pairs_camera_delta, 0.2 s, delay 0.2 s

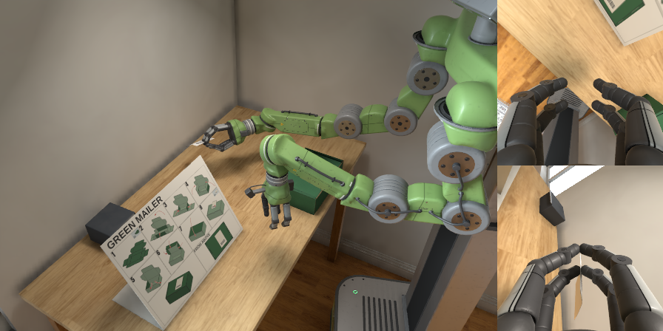R -150 -85 1484, -91 35 -25, -27 -91 -30, 0, tips 18 -7 146, 18 6 146, -18 7 146, -18 -6 146. L 79 155 1210, 1 78 63, -28 -60 75, 36, tips 18 26 146, 18 -26 146, -18 -26 146, -18 26 146. Base. Camera 1042, -1 -78 -63

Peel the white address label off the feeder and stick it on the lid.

R: position x=-1 y=+1 z=-1 rotation rx=+0.1 ry=+0.1 rz=+0.0 thumb thumb_x=+0 thumb_y=+3 thumb_z=-1 index index_x=+0 index_y=-4 index_z=-1 middle middle_x=+0 middle_y=-3 middle_z=-1 ring ring_x=+0 ring_y=+3 ring_z=-1 | L: position x=-1 y=+1 z=-1 rotation rx=+0.1 ry=+0.0 rz=+0.0 grip=-1 thumb thumb_x=+0 thumb_y=+0 thumb_z=-1 index index_x=+0 index_y=+0 index_z=+0 middle middle_x=+0 middle_y=+0 middle_z=+0 ring ring_x=+0 ring_y=+0 ring_z=+0 | base forward=-66 left=+29 turn_left=-12.6
